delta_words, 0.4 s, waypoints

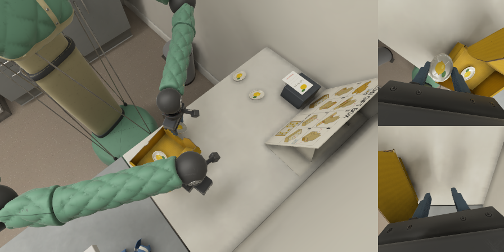R -51 792 153, 0 100 0, 78 0 -63, 50. L -128 852 402, 0 100 1, -36 0 -93, 52. Base. Camera 967, -9 90 43, 100 10 0

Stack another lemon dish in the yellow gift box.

R near 1 L left 66 down 6 near 78 cw 13 close 13 B500500500
